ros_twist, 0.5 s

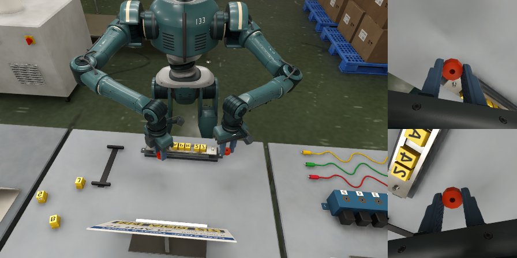R 504 -88 92, 0 1 -100, 77 64 1, 27. L 497 158 104, 1 -1 -100, 34 -94 1, 27. Base. Camera 1100 9 822, -71 3 -71, 2 100 2

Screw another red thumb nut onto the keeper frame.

right_twist: {linear: {x: -0.111, y: -0.093, z: -0.009}, angular: {x: 0.00, y: 0.00, z: 0.65}}
right_gripper: {position: 0.001}
left_twist: {linear: {x: -0.115, y: -0.093, z: -0.027}, angular: {x: -0.01, y: 0.01, z: 0.69}}
left_gripper: {position: 0.001}
cmd_vel: {linear: {x: 0.000, y: 0.000}, angular: {z: 0.000}}
